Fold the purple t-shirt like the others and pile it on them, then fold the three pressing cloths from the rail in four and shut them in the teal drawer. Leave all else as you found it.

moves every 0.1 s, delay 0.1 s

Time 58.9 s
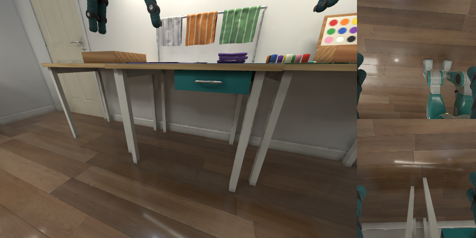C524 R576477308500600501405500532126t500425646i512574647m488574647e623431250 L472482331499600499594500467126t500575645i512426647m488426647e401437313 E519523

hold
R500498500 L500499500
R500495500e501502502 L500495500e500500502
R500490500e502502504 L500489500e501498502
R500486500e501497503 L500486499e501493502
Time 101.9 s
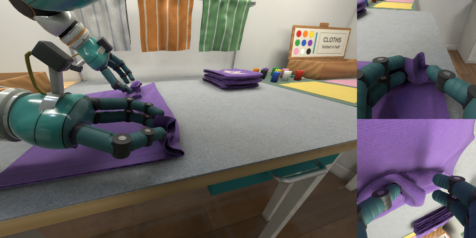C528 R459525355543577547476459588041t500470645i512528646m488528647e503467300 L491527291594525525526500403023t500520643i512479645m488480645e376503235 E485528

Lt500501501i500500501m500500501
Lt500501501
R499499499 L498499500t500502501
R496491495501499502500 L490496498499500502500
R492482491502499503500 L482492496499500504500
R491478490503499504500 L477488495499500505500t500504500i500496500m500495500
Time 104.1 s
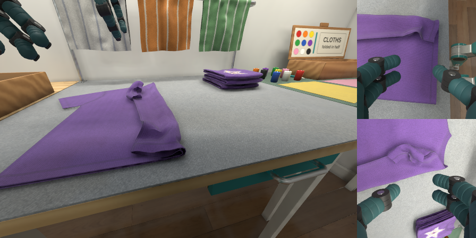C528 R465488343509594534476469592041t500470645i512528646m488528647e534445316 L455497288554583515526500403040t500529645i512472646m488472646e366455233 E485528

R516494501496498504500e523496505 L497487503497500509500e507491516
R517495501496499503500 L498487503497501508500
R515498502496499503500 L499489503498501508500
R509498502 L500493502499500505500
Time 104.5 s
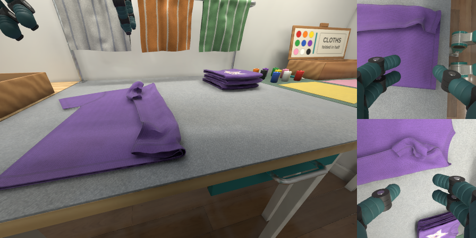C528 R472486343503596528475474593041t500470645i512528646m488528647e544444318 L454492289543590511525500403040t500529645i512472646m488472646e369452240 E485528

hold
hold
hold
R510498499499497499500t500504500i500497500m500496500 L498500507t500497500i500503500m500504500
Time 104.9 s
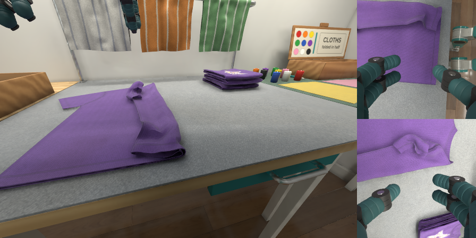C528 R473486344502596527475474593041t500470645i512528646m488528647e545445319 L454491289540591511526500403040t500529645i512472646m488472646e370452241 E485528

R520495499498493499500i500496500 L496500515500500501500t500496500i500504500
R523494499498492499500t500501500i500500501m500499500 L497501519i500504500m500505500
R523493498498492499500t500507498i500495499m500494498 L498501520500500502500t500496500i500504500m500504500
R524493497498491499500t500501500i500498500m500499500 L497502520t500494499i500504499m500504499
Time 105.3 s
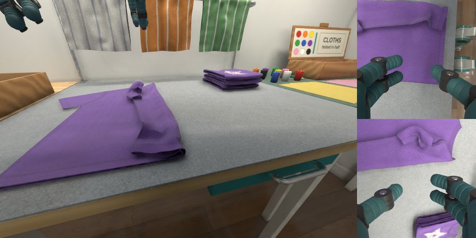C528 R481484343501597525466477591035t500473645i512526647m488525647e554444319 L452491296539591510526500403032t500526645i512476646m488476646e372453246 E485528

R525494498497491499500t500507499i500494499m500494499 L498502520500500501500t500498500i500502500m500501500
R525493497497490499500t500498501i500501501m500502501 L499502522499500502500t500493498i500506499m500506499
R525493497497490499500i500501501e526492496 L499503524t500501501i500500501m500500501
R527492496497489498500t500497501m500503501e528486493 L500504525500500502500t500494499i500504499m500504499e510500516
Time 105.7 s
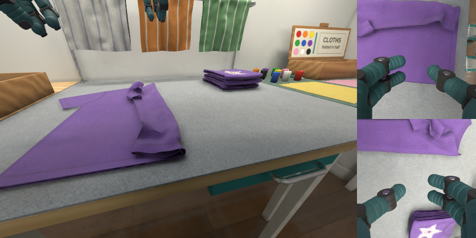C528 R492481342498598522453480586028t500477645i512523646m488522646e566443319 L451492305537592509525499403023t500520644i512480646m488480646e375455253 E485528

R527492495497488498500e528490493 L500505525500500502500t500503502i500498501m500497501
R525492495496488499500 L501504526500500502500t500503501
R524494494496488499500 L503506527500500502500t500504501
R523493493496487498500 L504506528500500503500
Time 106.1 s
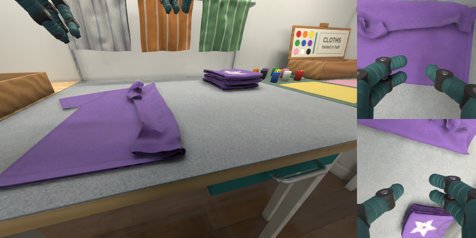C528 R503477339497599517438485577032t500475645i512524647m488524647e577440316 L452494316535593508525499403026t500522645i512479646m488479647e381456261 E485528

R522493492496486498500 L505507528i500499500
R521493491496486498500 L510508529500499502500
R520494490497486498500e516493492 L516509531500499503500
R519494490497486498500e517490490 L522510532500500503500
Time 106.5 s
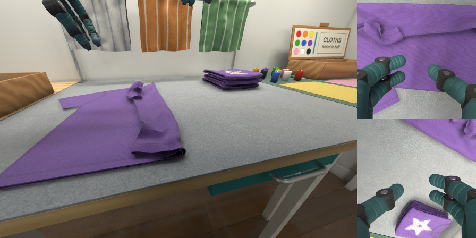C528 R512475336497599511423491563032t500475645i512524647m488524647e585439313 L455498329531595508526499403027t500523646i512478647m488478647e390458271 E485528

R519494490496486498500e515492491 L525511532500500502500
R517494490496487498500 L526512532500500502500
R514495490497487498500 L527513530500500502500
R512497490497487498500 L526515526500500502500
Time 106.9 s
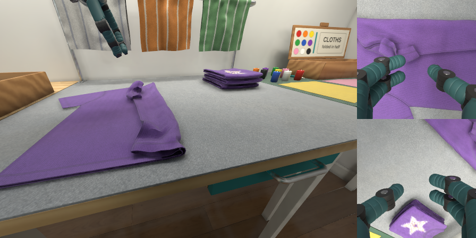C528 R520472331498600506411495546032t500475645i512524647m488524647e591437310 L466503343528596507525499403027t500523646i512478647m488478647e406459282 E485528

R510497491496488498500e507496495 L523515523500499502500
R507498493497489498500e505491494 L518515520500499502500
R504498493498490499500 L515515516501500502500
R503499494498492499500 L512517512
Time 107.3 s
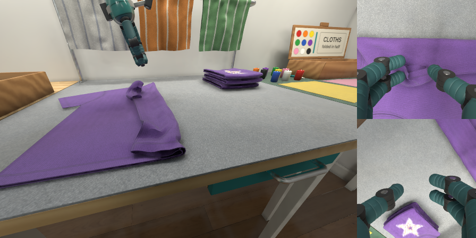C528 R524471327500600501404499529032t500475645i512524647m488524647e593435308 L475509352525597506526499403027t500523646i512478647m488478647e420461288 E485528

R502500495499495499500 L509520510
R501500496500496500500 L507522509
R501500496500496500500 L506524507
R501500497500496500500 L505524506500500500500
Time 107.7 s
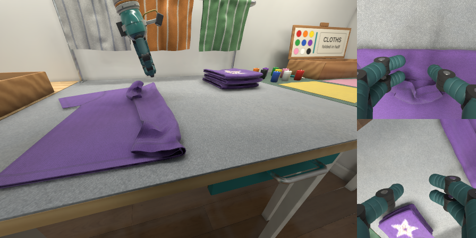C528 R525470325500600500402500521032t500475645i512524647m488524647e594435307 L479518356525597506526500403027t500523646i512478647m488478647e426466290 E485528

R500500497500497500500 L504523505
L503515503
hold
R500500500
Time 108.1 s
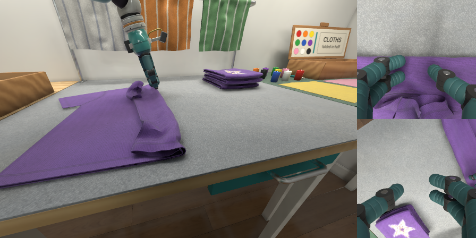C528 R525470324500600500402500518032t500475645i512524647m488524647e594435307 L481526358525597506525500403027t500523646i512478647m488478647e429469290 E485528

hold
L499500499
L496500498
L492501496
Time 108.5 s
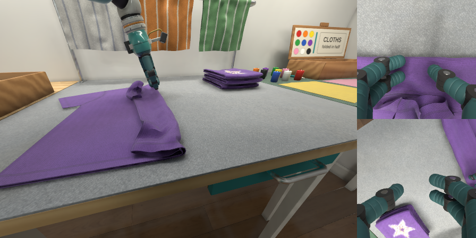C528 R525470324500600500402500518032t500475645i512524647m488524647e594435307 L480526358525597506525500403027t500523646i512478647m488478647e427469290 E485528

L489501495
L487501494
R500500500500499500500 L486500494
L485501494
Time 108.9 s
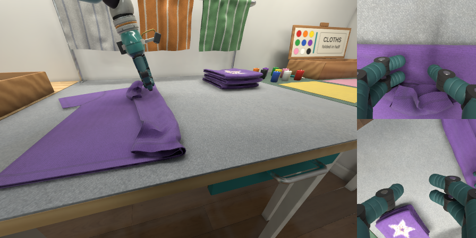C528 R525470324500600500402500518032t500475645i512524647m488524647e594435307 L475526355525597507525500403027t500523646i512478647m488478647e421469288 E485528

L483501494
L482501495
L482501495
L482501495
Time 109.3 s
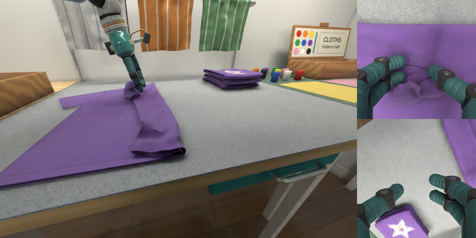C528 R525470324500600500401500517032t500475645i512524647m488524647e594435307 L467527353525597507526500403027t500523646i512478647m488478647e414470286 E485528

L482501496
L483501496
L485501496
L487501497
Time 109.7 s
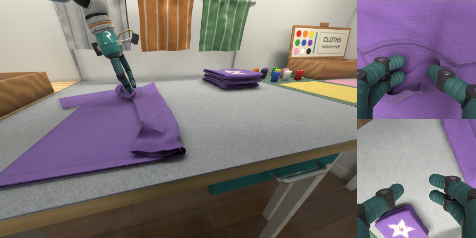C528 R525470324500600500401500517032t500475645i512524647m488524647e594435307 L460527351525597506526500403027t500523646i512478647m488478647e408470283 E485528

L488500498
L489500498
hold
L498501499
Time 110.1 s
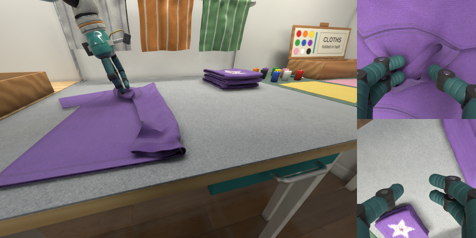C528 R525470324500600500401500517032t500475645i512524647m488524647e594435307 L455527350525597506526500403027t500523646i512478647m488478647e405470282 E485528

L500500500
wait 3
Lt500495500i500505500m500505500
L500500500500500501500
Lt500495500i500505500m500505500
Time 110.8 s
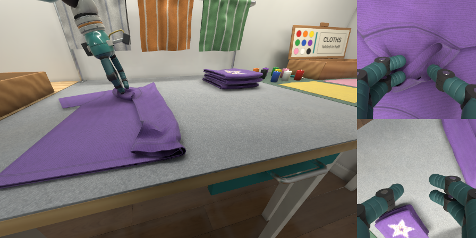C528 R525470324500600500401500517032t500475645i512524647m488524647e594435307 L455527350524597506526500403021t500520646i512481647m488481647e405470282 E485528

L500501499500500501500t500495500i500505500m500506500
L499501499499500501500t500495500i500505500m500505500
L499501499499500501500t500495500i500505500m500506500
L499500500500500502500t500495500i500505500m500506500
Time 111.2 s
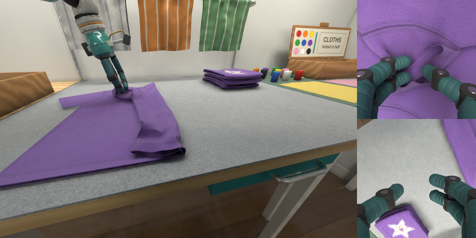C528 R525470324500600500401500517032t500475645i512524647m488524647e594435307 L455527350523597505526499403010t500514646i512486647m488487647e405470282 E485528

L499500499500500502500t500495500i500505500m500506500
L500500499t500495500i500505500m500506500
L500501500500500501500t500495500i500505500m500506500
Lt500495500i500505500m500506500
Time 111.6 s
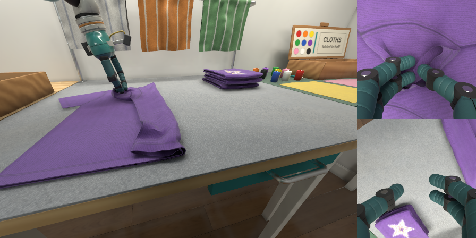C528 R525470324500600500401500517032t500475645i512524647m488524647e594435307 L455528350521598506526500403000t500508646i512492647m488493647e406470282 E485528

L499500500499500501500t500495500i500505500m500506500
Lt500495500i500506500m500505500
Lt500497500i500503500m500502499
Lt500488494i500509496m500511495
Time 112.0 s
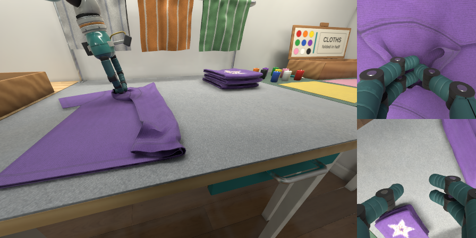C528 R525470324500600500401500517032t500475645i512524647m488524647e594435307 L455528350520598505525499403000t500505647i512496648m488496648e406469282 E485528

Lt500478487i500517491m500519490
Lt500471481i500523487m500525486
Lt500473482
Lt500475483m500522487
hold
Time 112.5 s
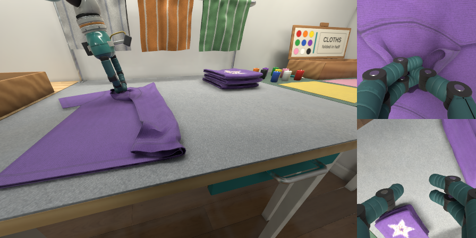C528 R525470324500600500401500517032t500475645i512524647m488524647e594435307 L455528350520598505526499403000t500499644i512500646m488502646e406469282 E485528

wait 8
L503495500500500502500
L506490501500500504500
L508486503499500504500
L508486503498500505500
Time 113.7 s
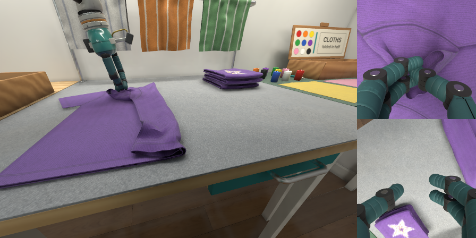C528 R525470324500600500401500517032t500475645i512524647m488524647e594435307 L456525350516599505525500403000t500499644i512500646m488502646e409467284 E485528

L511485504498500506500
L512484504498500506500t500506502i500496501m500494501
L514483504499500505500t500507502i500495501m500493501
L515484504499500504500t500506501
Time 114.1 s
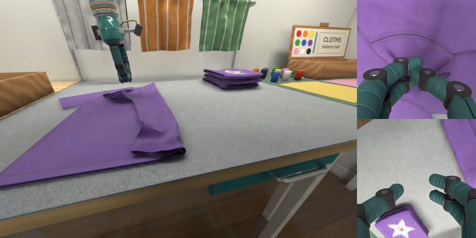C528 R525470324500600500401500517032t500475645i512524647m488524647e594435307 L461518352508600502525499403000t500501644i512498646m488500646e418461287 E485528

L516485505499500504500m500496501
L516487505499500504500t500503500i500499500m500497500
L515488505500500503500t500502500i500499500m500498500
L514490504500500502500i500500499
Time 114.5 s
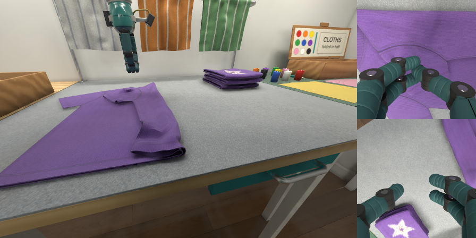C528 R525470324500600500401500517032t500475645i512524647m488524647e594435307 L467512354503600500525500403000t500502643i512497646m488498645e428457290 E485528

L513492504499500502500i500499500m500498501
L512493503499500502500m500497501
L507496502t500503501
hold
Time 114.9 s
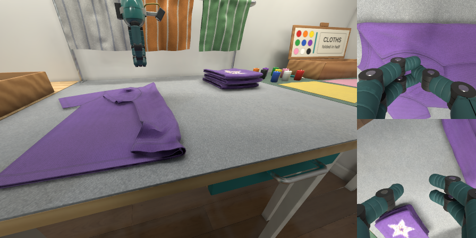C528 R525471324500600500401500517032t500475645i512524647m488524647e594435307 L472508355500600499525499403000t500502643i512497645m488498645e436455291 E485528

hold
L498501500t500504501i500498501m500496502
L498502501501500499500t500513502i500489502m500486503
L497502501501500498500t500528503i500478503m500473504
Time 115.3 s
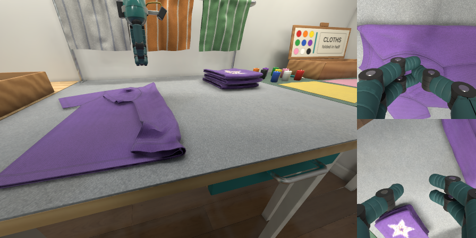C528 R525470324500600500401500517032t500475645i512524647m488524647e594435307 L472509355500600500525500403000t500503642i512497645m488498645e435456291 E485528

L497503501501500497500t500538502i500467502m500462502
L497503501501500497500t500531500m500473500
L497504501502500497500t500518499i500479499m500481498
L498505500502500497500
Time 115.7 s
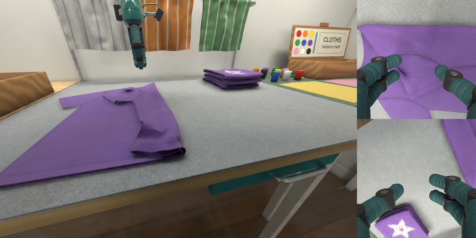C528 R525470324500600500401500517032t500475645i512524647m488524647e594435307 L471510356504600502526500403058t500540645i512466648m488463648e431457290 E485528

L497505500501500497500t500501500i500494499m500496499
L496505501501500497500i500498499
L497506502502500496500
L497507501502500496500i500501500m500501500
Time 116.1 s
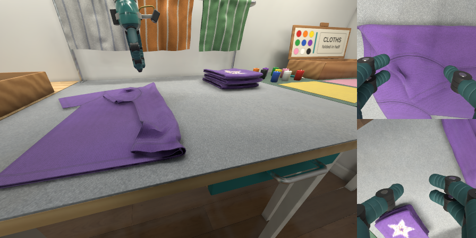C528 R525470324500600500401500517032t500475645i512524647m488524647e594435307 L470512356509600504526502403068t500543645i512458647m488458647e426459290 E485528

L496508501502500496500t500499501
L497508501501500496500i500501500
L497509502502500496500t500498501m500501500
L498509501502501496500t500499500
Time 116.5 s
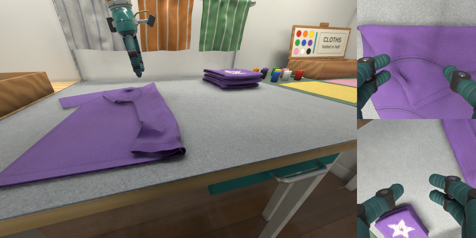C528 R525470324500600500401500517032t500475645i512524647m488524647e594435307 L469515357515599506526502403066t500543646i512459647m488458647e422462289 E485528

L497509501502500496500
L498508501
L498509501
L499510501
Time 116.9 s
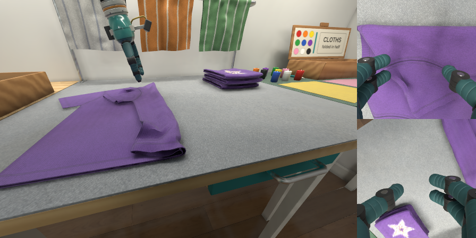C528 R525470324500600500401500517032t500475645i512524647m488524647e594435307 L468519357519598509526504403065t500542646i512459647m488459647e419465288 E485528

L499510501
L499509501
L499509501
L499509500
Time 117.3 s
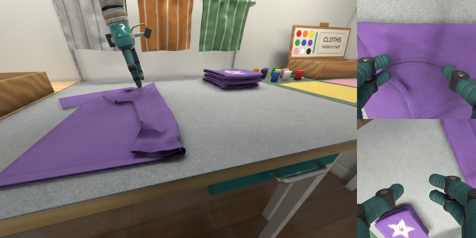C528 R525470324500600500401500517032t500475645i512524647m488524647e594435307 L467523358519598509526504403065t500542646i512459647m488459647e420467288 E485528

L499509500
L499508501
L500507501
hold
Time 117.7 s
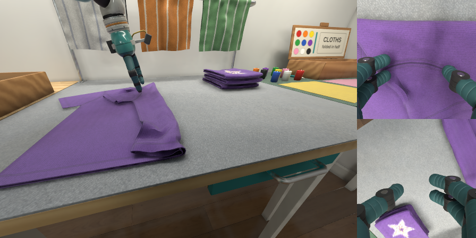C528 R525470324500600500401500517032t500475645i512524647m488524647e594435307 L467527358519598509526503403065t500542646i512459647m488459647e420469288 E485528

hold
hold
L499504500
L499507500
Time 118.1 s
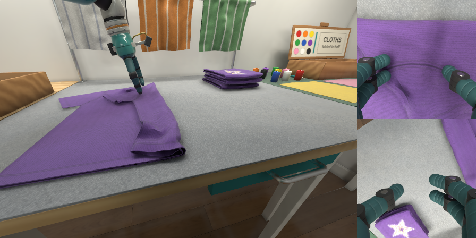C528 R525470324500600500401500517032t500475645i512524647m488524647e594435307 L467528358519598509526504403065t500542646i512459647m488459647e420469288 E485528

L500505500
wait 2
L500500500
hold
L500501500
L500502500
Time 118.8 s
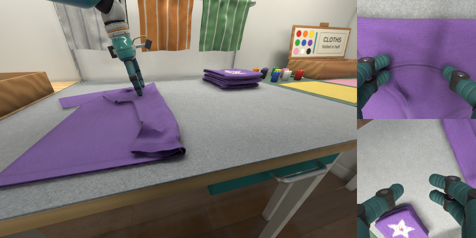C528 R525470324500600500401500517032t500475645i512524647m488524647e594435307 L467530358519598509526504403065t500542646i512459647m488459647e420470288 E485528

hold
hold
hold
L500501500
L500502500
